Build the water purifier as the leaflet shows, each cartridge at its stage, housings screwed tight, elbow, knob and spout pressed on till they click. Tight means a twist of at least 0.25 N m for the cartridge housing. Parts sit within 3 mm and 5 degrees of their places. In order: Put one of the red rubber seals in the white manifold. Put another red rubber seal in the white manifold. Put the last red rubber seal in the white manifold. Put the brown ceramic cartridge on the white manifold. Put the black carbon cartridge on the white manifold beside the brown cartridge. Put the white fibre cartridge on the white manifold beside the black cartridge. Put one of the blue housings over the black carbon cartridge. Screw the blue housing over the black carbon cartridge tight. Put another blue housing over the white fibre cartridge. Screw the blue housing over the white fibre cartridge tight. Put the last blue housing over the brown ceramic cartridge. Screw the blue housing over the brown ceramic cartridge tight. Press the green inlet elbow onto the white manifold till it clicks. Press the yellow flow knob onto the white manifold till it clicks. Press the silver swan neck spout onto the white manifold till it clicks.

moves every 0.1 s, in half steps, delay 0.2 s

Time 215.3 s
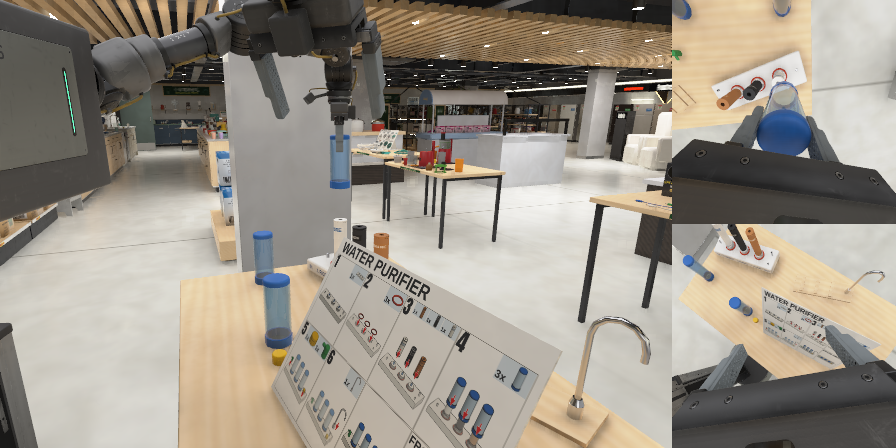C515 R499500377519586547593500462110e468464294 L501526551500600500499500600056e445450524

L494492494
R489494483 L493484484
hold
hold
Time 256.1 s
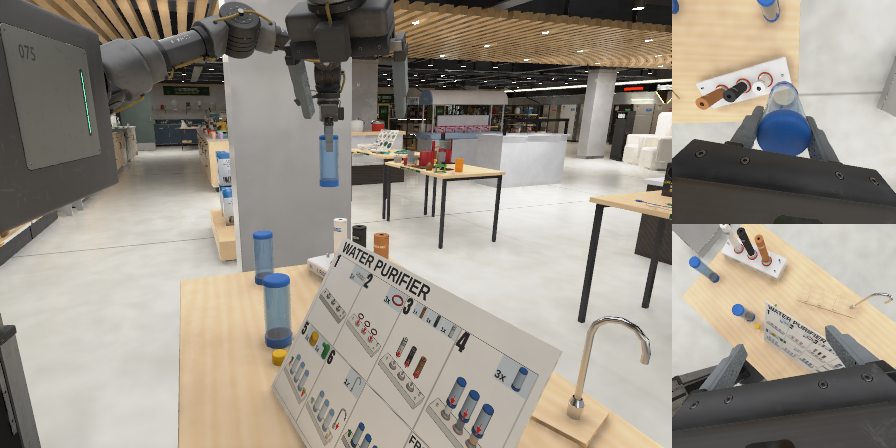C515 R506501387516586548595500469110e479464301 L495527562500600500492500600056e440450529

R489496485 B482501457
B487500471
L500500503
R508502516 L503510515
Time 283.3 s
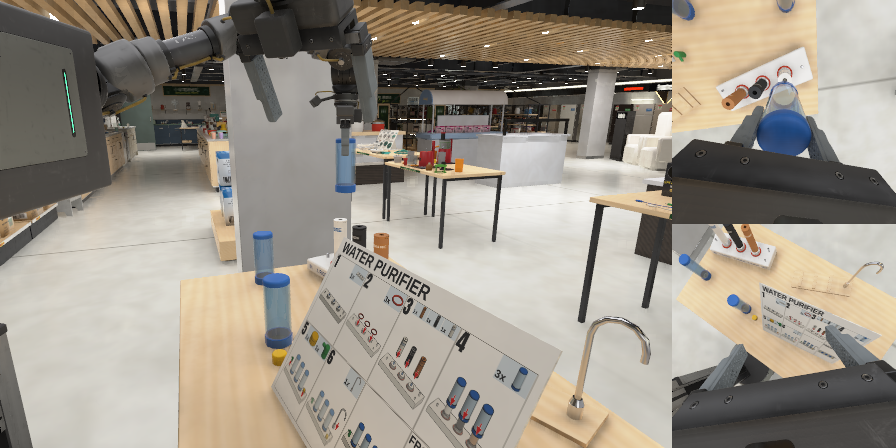C515 R496501371521587545591500458110e458464287 L507528545500600499504501600056e447450518

hold
L502506507
hold
L498496496 B501500502
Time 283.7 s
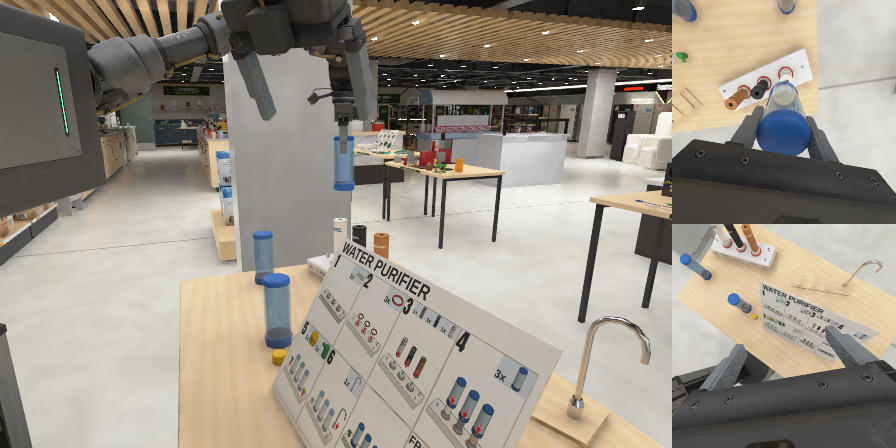C515 R494501370522586546591500458110e458464287 L506527544500600500505500600056e447450518

B506500514
B513500532
L502502507 B518501545
R508504512 B519501545
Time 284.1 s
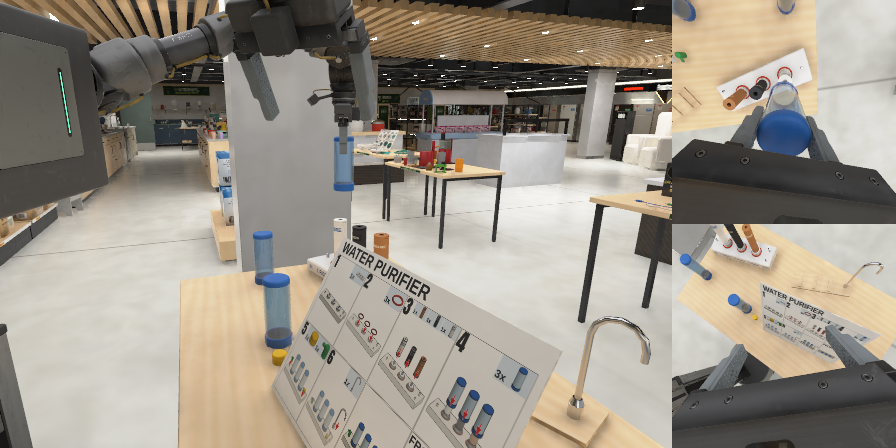C515 R495501371521586546591500459110e460464289 L505527545500600500503500600056e447450519

B513500531
hold
R489494486 L493488487
hold
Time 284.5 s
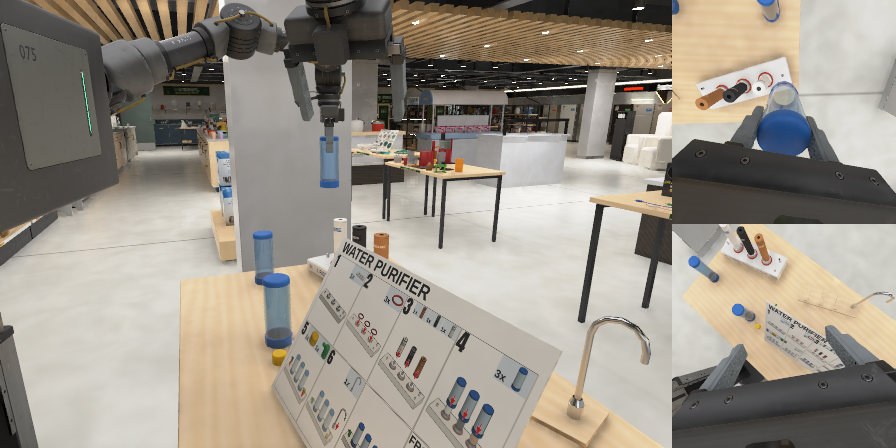C515 R506502390515587548595500470110e480464302 L495528564500600499491501600056e439450529

hold
R506502503
hold
hold
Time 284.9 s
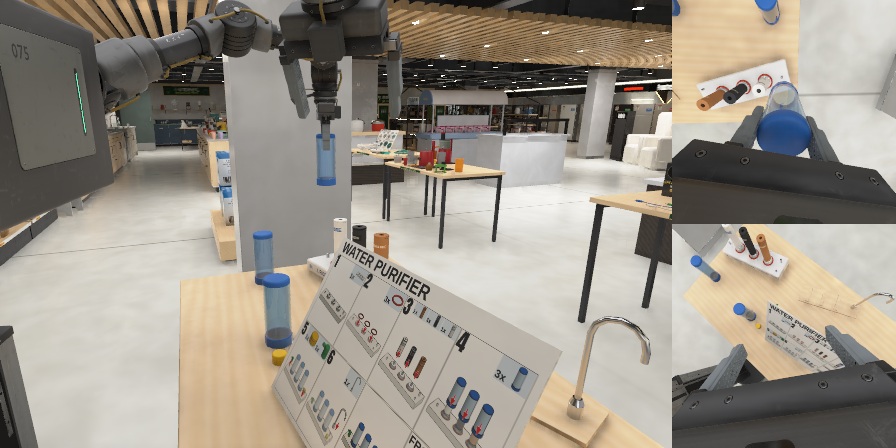C515 R504500387516586548595500470110e480464301 L493526561500600500491500600056e439450529

hold
hold
hold
hold
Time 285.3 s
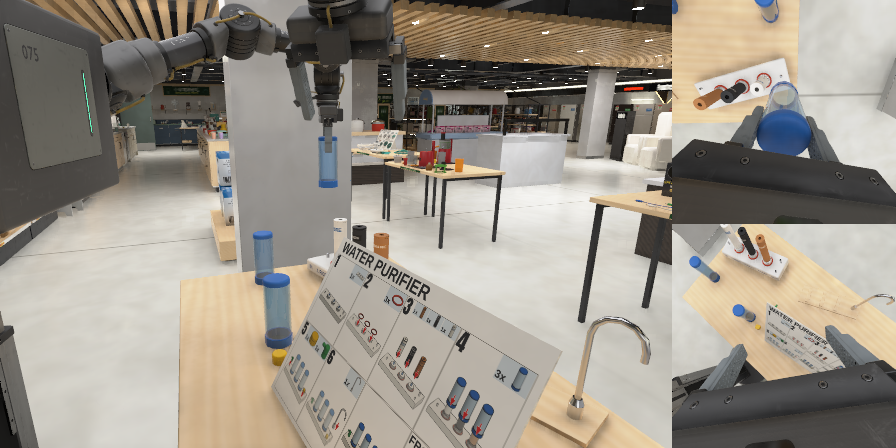C515 R505501389515587548595500470110e480464302 L494528563500600499491501600056e439450529

B496500492
B490500475
L497498497 B483501459
R491496489 L494490489 B481501453
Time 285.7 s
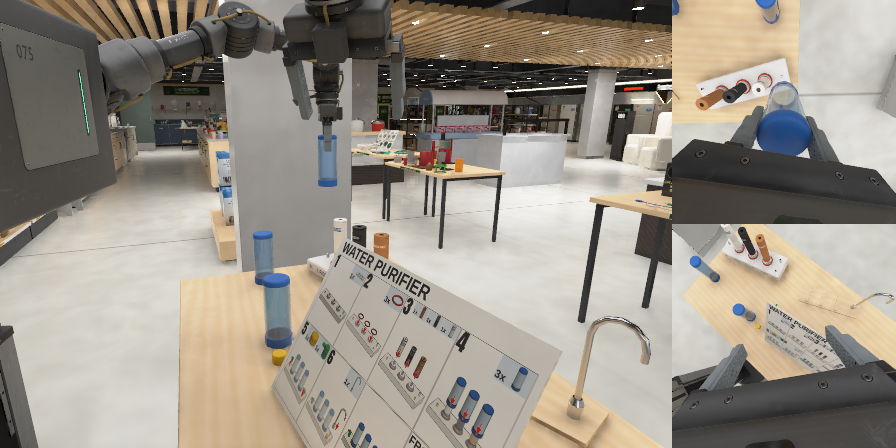C515 R505501387515586548595500469110e479464301 L495527562500600500492500600056e439450528

B484501461
B492500479
hold
L508512516
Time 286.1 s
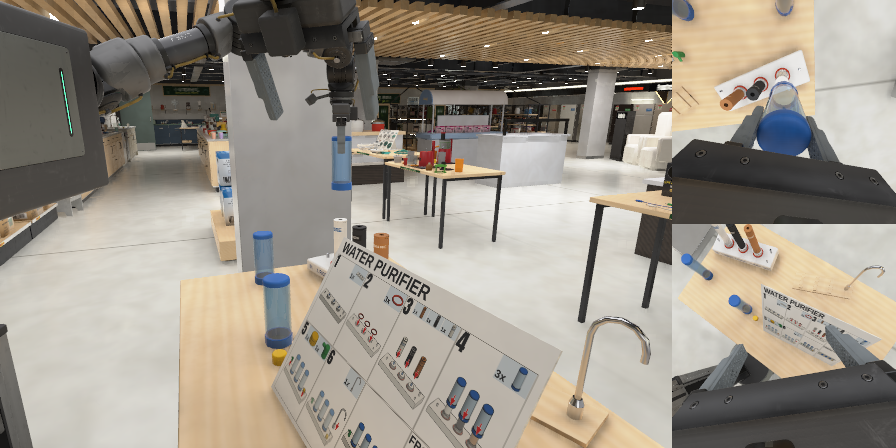C515 R495501370521586546591500458110e459464288 L505526544500600500504500600056e447450518

hold
hold
R492496491
hold
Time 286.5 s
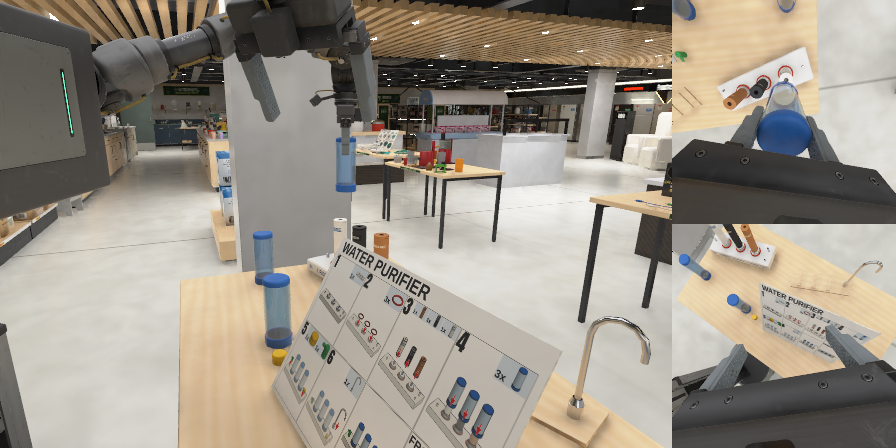C515 R496501371521587545590500457110e458464287 L507528545500600499505501600056e448450518

hold
hold
hold
hold
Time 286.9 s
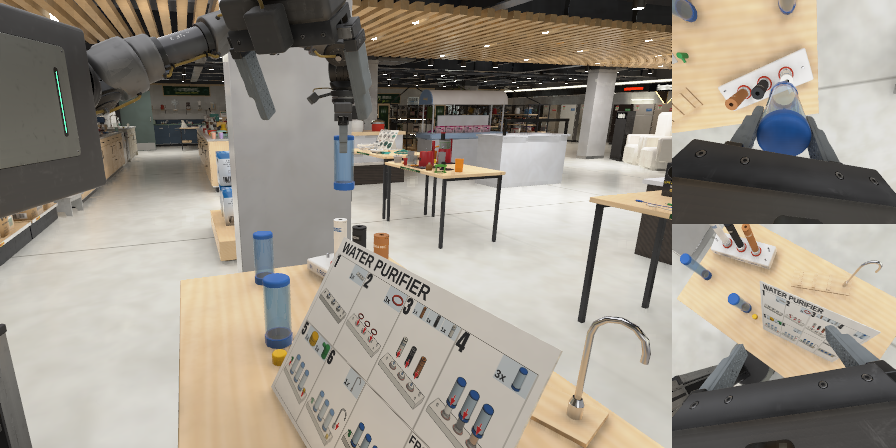C515 R494501369522586546591500457110e458464287 L506526543500600500505500600056e447450518

B502500504
B507500517
B514500534
R505502507 L502504507 B518501545
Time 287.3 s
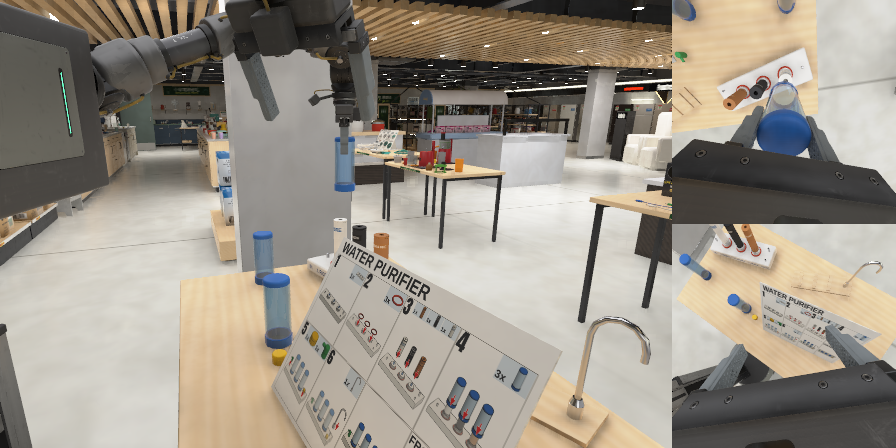C515 R495501370521586546591500458110e459464288 L506527545500600500504500600056e447450518

B518501544
B512500530
L497496497
L494488486
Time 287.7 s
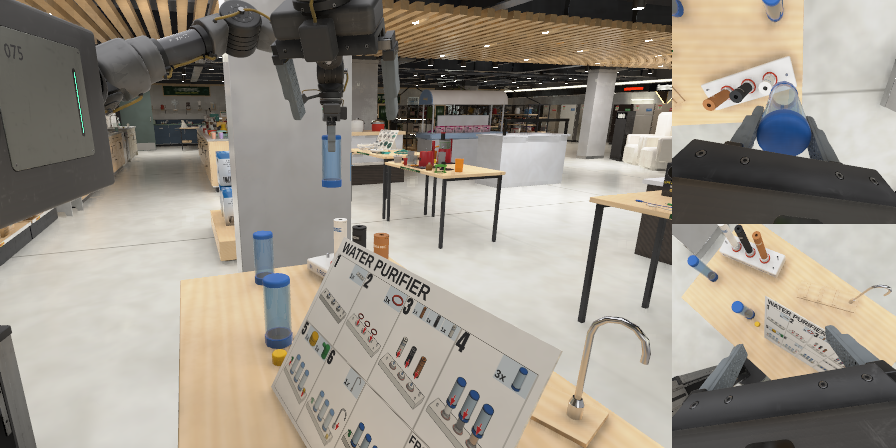C515 R504501386516586548595500468110e477464299 L496527560500600500493500600056e440450528

R490494481
hold
hold
hold
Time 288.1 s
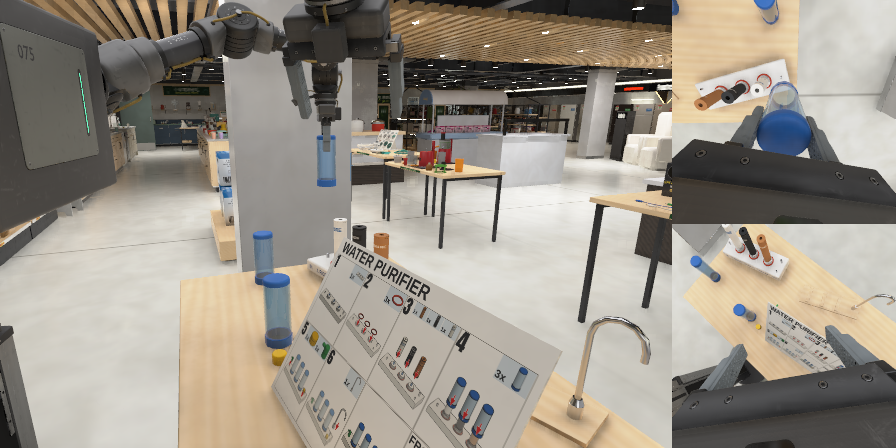C515 R504500388515586548595500470110e480464302 L493526562500600500491500600056e439450529

hold
L496496499
hold
hold
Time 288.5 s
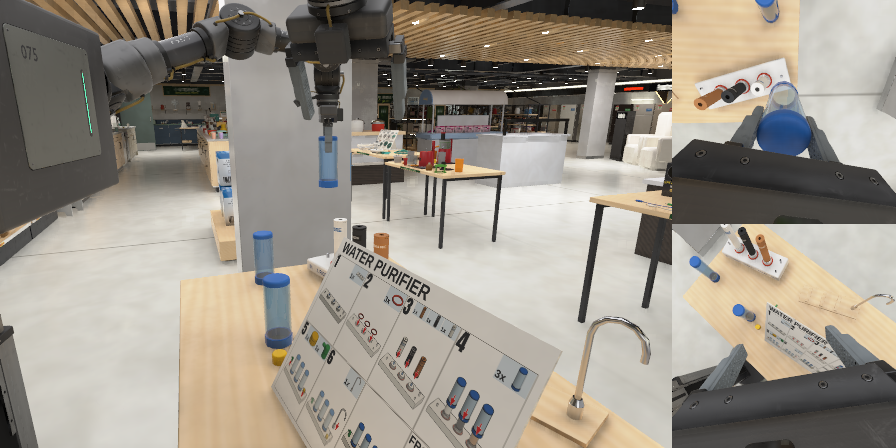C515 R506501389515587548595500470110e480464302 L494528563500600499491501600056e439451529

hold
B496500490
B489500474
R496498496 L499496496 B483501458
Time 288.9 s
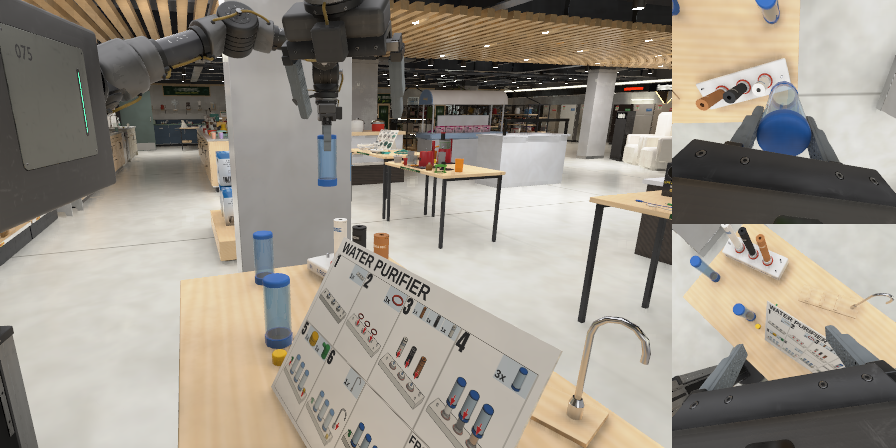C515 R505501388515586548595500470110e480464301 L494527562500600500491500600056e439450529

B482501453
B485501461
B492500480
hold
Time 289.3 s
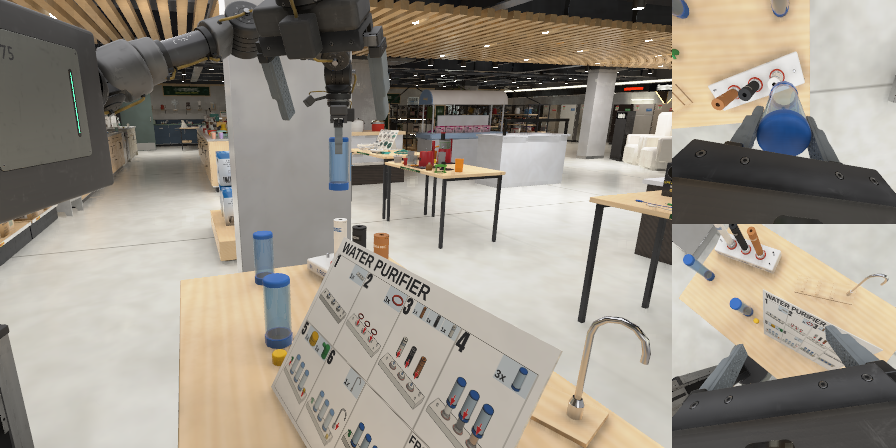C515 R498501375520587546592500461110e464464290 L504527549500600499501501600056e446451520

R509504517 L505512516
hold
hold
R493496489
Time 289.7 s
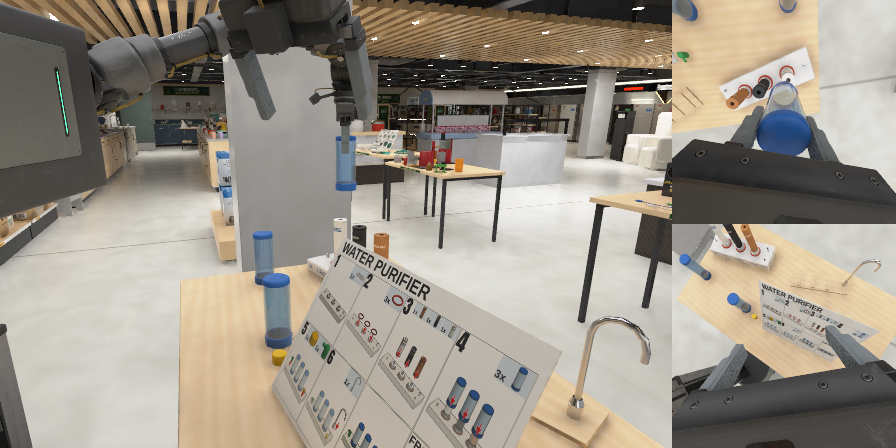C515 R495501369522586546590500457110e458464287 L507527543500600500505500600056e448450517

hold
hold
hold
hold
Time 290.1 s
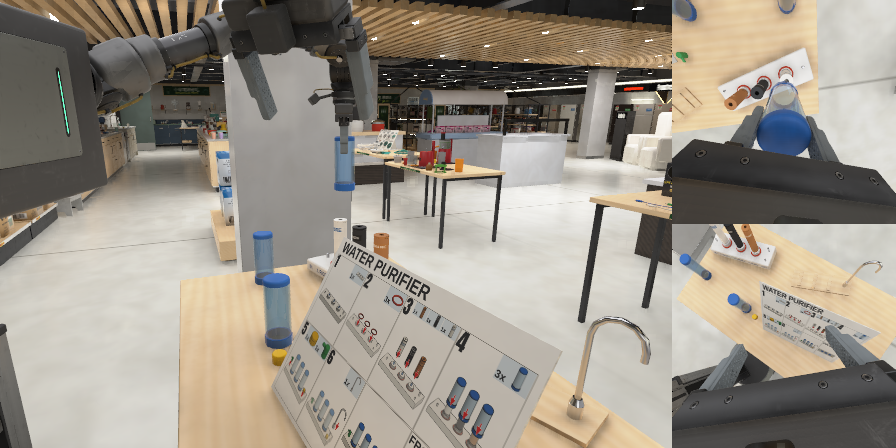C515 R494501369522586546590500457110e458464287 L506526543500600500505500600056e448450518

hold
B502500504
B507500517
B514500534
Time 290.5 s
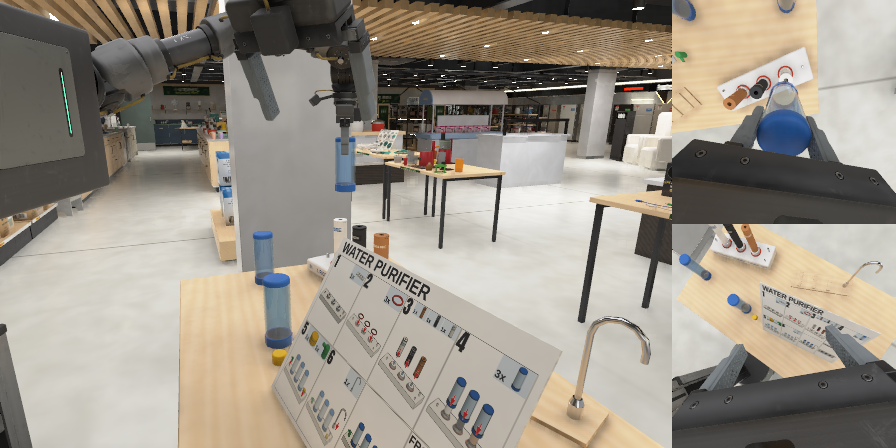C515 R495501370521586545591500457110e458464287 L507527544500600499505501600056e448450518

R505502507 L502504507 B518501545
B518501543
B512500529
hold
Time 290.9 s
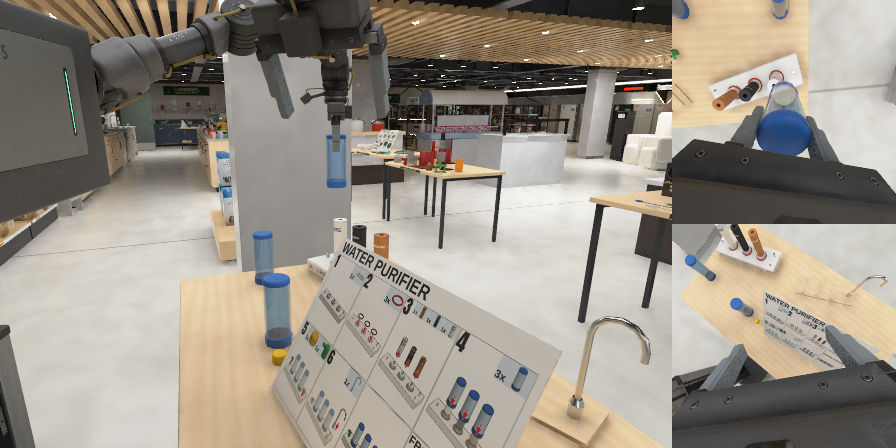C515 R501501380518586548594500465110e472464295 L499526554500600500497500600056e443450525

R490494484 L494488486
hold
hold
hold
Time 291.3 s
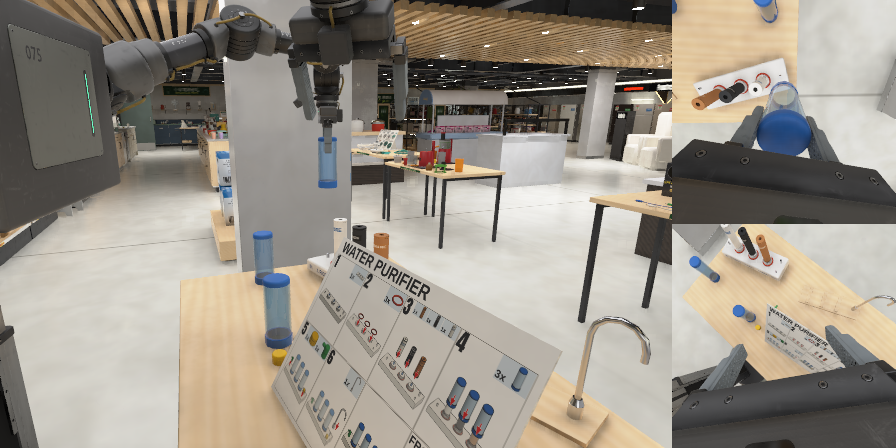C515 R506501390515587548595500470110e480464302 L494528564500600499491501600056e439451529

hold
hold
hold
hold
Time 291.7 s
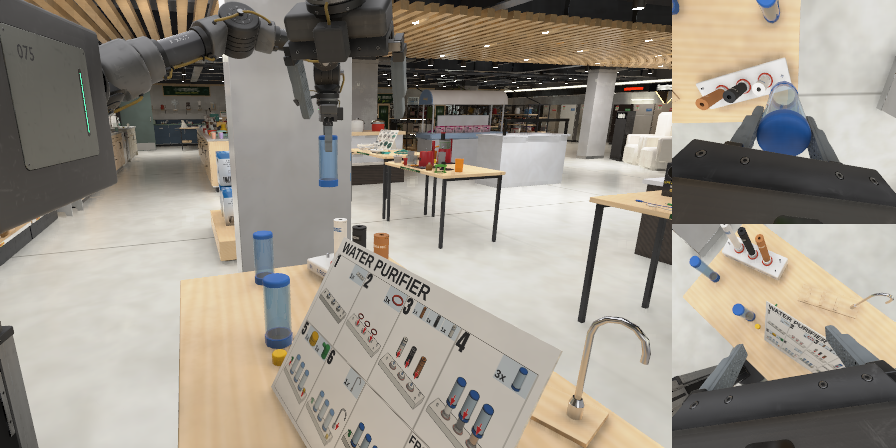C515 R506501388515586548595500470110e480464301 L495527562500600500492500600056e439451528

L497494494
L500500500
B496500490
B489500474
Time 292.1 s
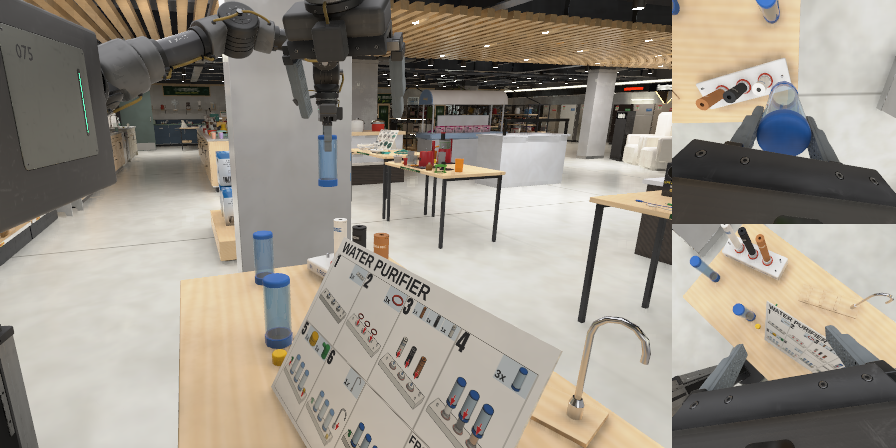C515 R505500387515586548595500470110e480464301 L494527562500600500492500600056e439450528

R496498496 L499496496 B482501458
B481501453
L495488488 B485501462
B492500481
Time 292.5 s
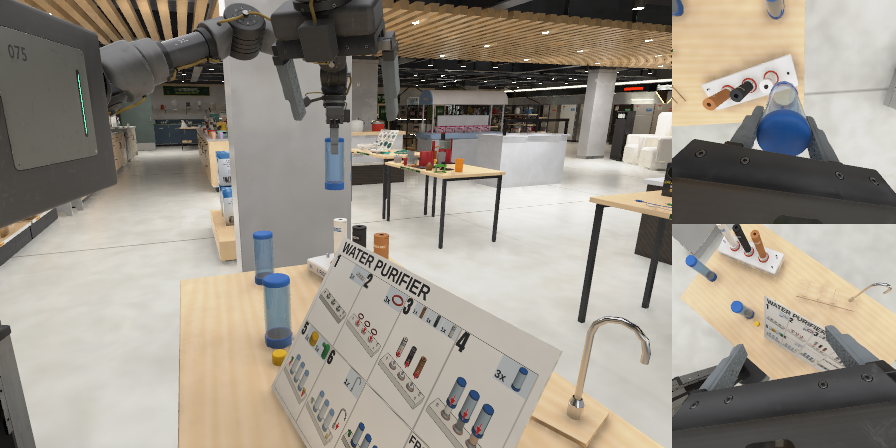C515 R501501380518587546593500464110e469464294 L501528555500600499498501600056e443451524

R507504511 L504506508
hold
R506502512
hold
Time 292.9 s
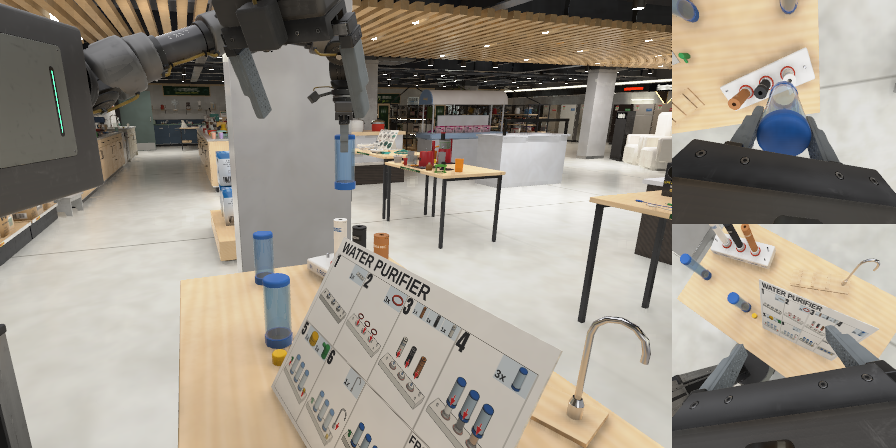C515 R493500367522586546590500457110e457464286 L507526542500600500505500600056e448450517

L495490491
hold
hold
hold
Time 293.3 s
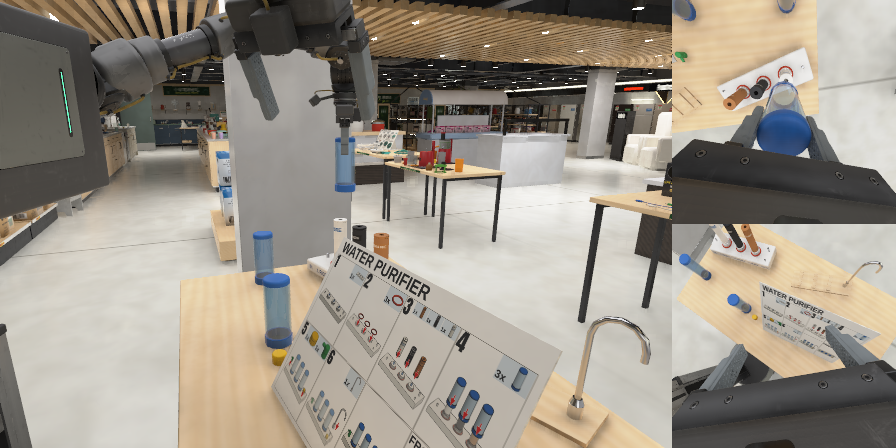C515 R495501370521586545590500457110e458464287 L506527544500600499505501600056e448450518

R502500507
hold
B502500505
B508500519
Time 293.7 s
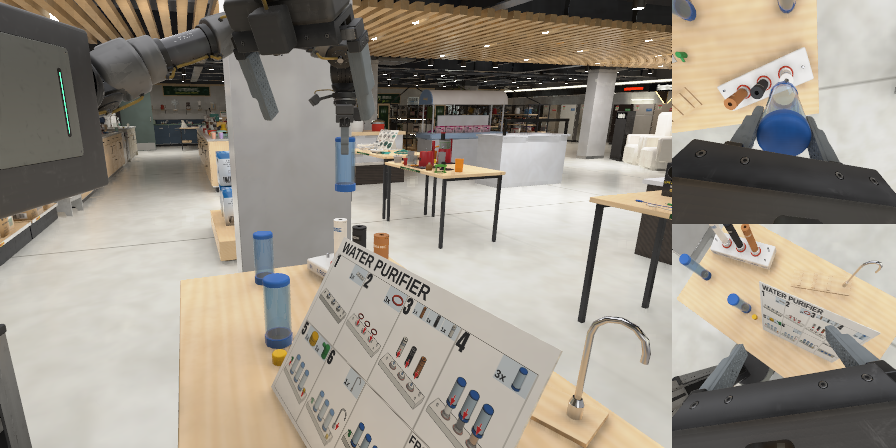C515 R495501370521586545590500457110e458464287 L507528544500600500505501600056e448451518

L500498500 B515500536
B519501546
R508504512 L504508511 B518501543
B511500527
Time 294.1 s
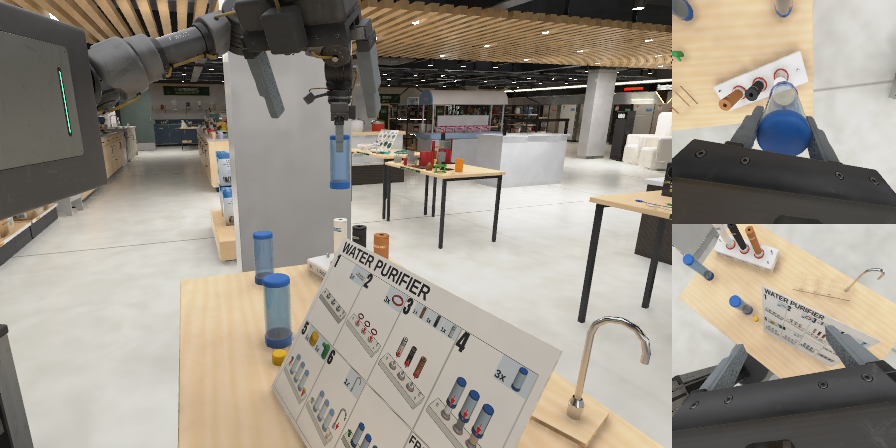C515 R498500375520586547592500462110e466464292 L502526549500600500500500600056e445450522

R494498497 L496496496
R489494483 L493486484
hold
hold
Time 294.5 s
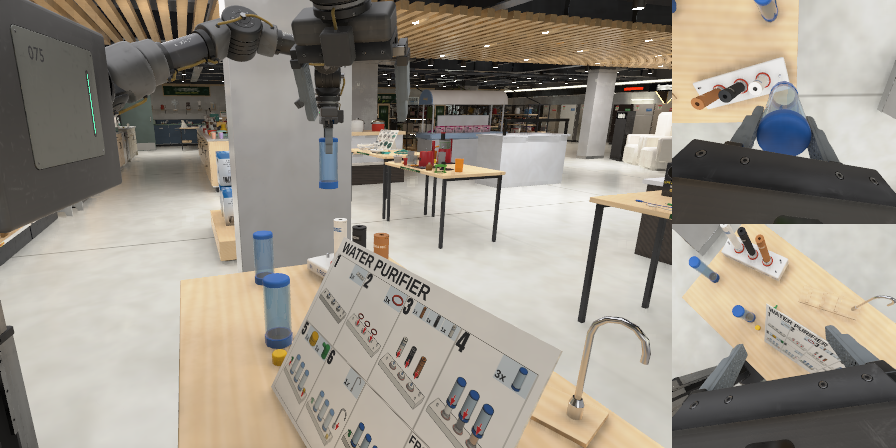C515 R506501391515587547595500470110e480464302 L494529565500600499491501600056e439451529

hold
hold
hold
hold
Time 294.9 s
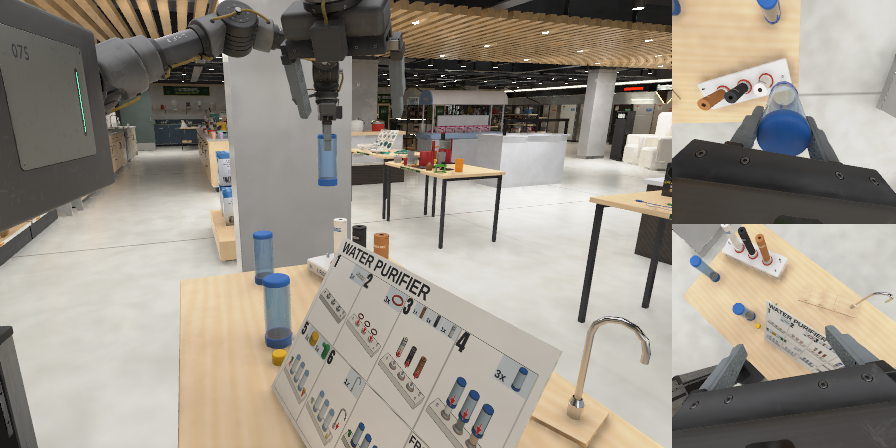C515 R505501387515586548595500469110e479464301 L494526561500600500492500600056e439450528

hold
hold
B499500498
B495500487
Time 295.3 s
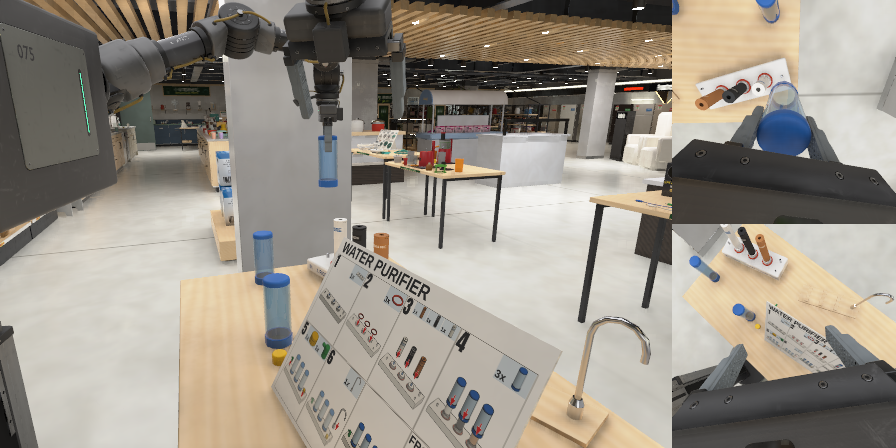C515 R505501387515586548595500470110e479464301 L494527562500600500492500600056e439450528

B488500470
R494498494 L497496494 B482501456
B481501454
L496490489 B486501465
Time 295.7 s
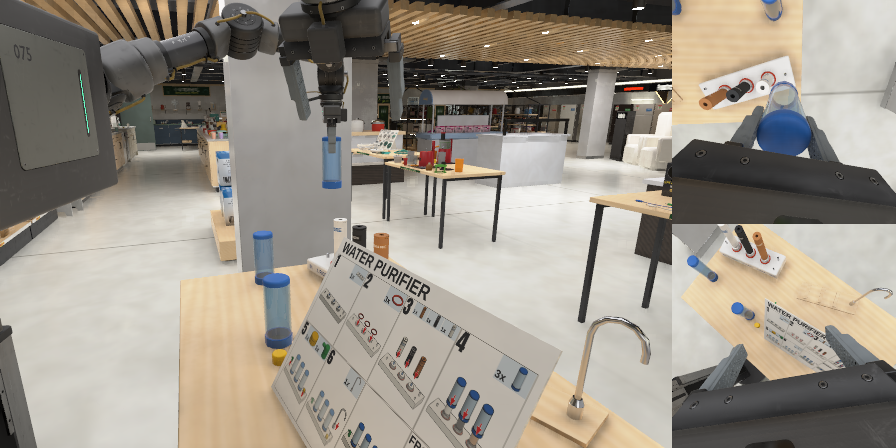C515 R503501384517587547594500466110e474464297 L499528558500600499495501600056e442451525

hold
R509502512 L504508511
hold
hold
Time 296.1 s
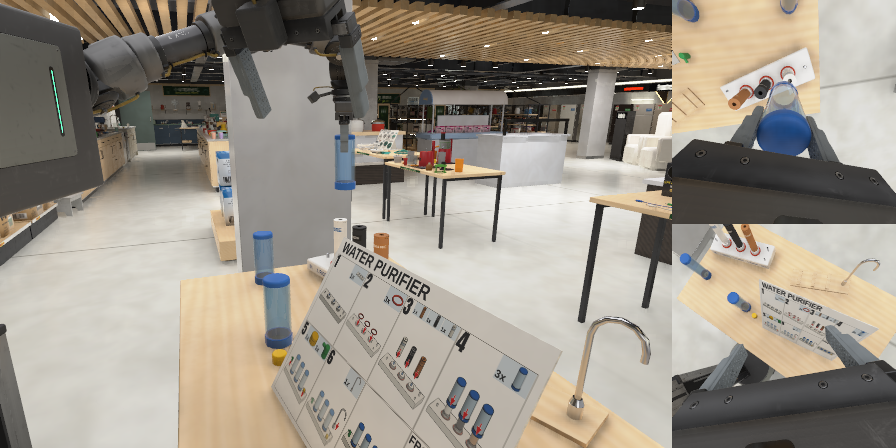C515 R493500366522586546590500457110e457464286 L507525541500600501505499600056e449451516

hold
hold
hold
hold
